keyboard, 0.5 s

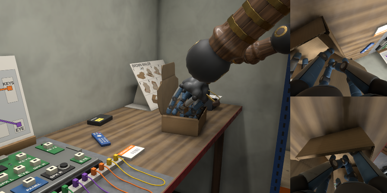R 223 364 1196, -22 95 -22, 15 -19 -97, 0, tips 0 28 160, 30 4 188, -1 36 190, -32 4 190. L 144 309 1045, -56 82 10, -4 10 -99, 0, tips 0 -28 159, 29 -6 189, -1 -37 190, -33 0 190. Base. Camera 401, 0 22 98, 100 -1 0

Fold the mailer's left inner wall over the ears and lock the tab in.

R> index -4 0 1 middle 0 1 1 L> a11 f9 s5 i9 q16 l2 thumb 0 0 -1 index 3 1 1 middle 0 2 0 ring 1 -2 0
